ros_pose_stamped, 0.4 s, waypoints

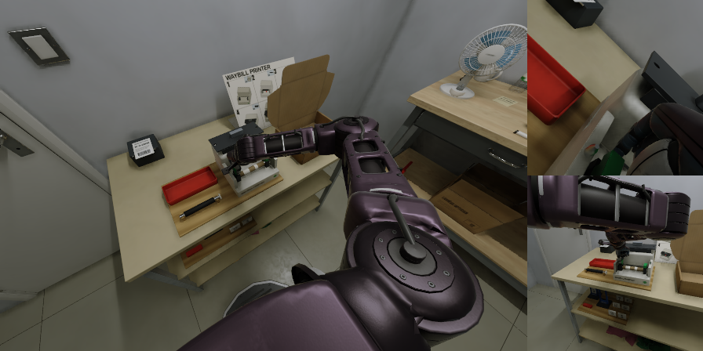R 534 -163 112, 0 0 -100, 100 6 0, 11, tips 13 24 103, 12 60 105, 6 37 54, -8 34 49, -18 33 44. Camera 115 -40 628, 53 -31 -79, -50 -86 0
pose: {position: {x: 0.5342, y: -0.1627, z: 0.1117}, orientation: {x: 0.685, y: 0.729, z: 0.000, w: 0.002}}
gripper: {position: 0.0115}
thumb: {thumb_x: 0.0127, thumb_y: 0.0243, thumb_z: 0.1034}
index: {index_x: 0.0120, index_y: 0.0599, index_z: 0.1051}
middle: {middle_x: 0.0056, middle_y: 0.0370, middle_z: 0.0543}
ring: {ring_x: -0.0082, ring_y: 0.0337, ring_z: 0.0490}
little: {little_x: -0.0177, little_y: 0.0330, little_z: 0.0438}

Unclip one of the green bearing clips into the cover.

pose: {position: {x: 0.5351, y: -0.1629, z: 0.1377}, orientation: {x: 0.685, y: 0.728, z: 0.000, w: 0.003}}
gripper: {position: 0.0000}
thumb: {thumb_x: 0.0187, thumb_y: 0.0631, thumb_z: 0.0805}
index: {index_x: 0.0232, index_y: 0.0117, index_z: 0.0741}
middle: {middle_x: 0.0056, middle_y: 0.0375, middle_z: 0.0533}
ring: {ring_x: -0.0082, ring_y: 0.0347, ring_z: 0.0481}
little: {little_x: -0.0177, little_y: 0.0340, little_z: 0.0429}
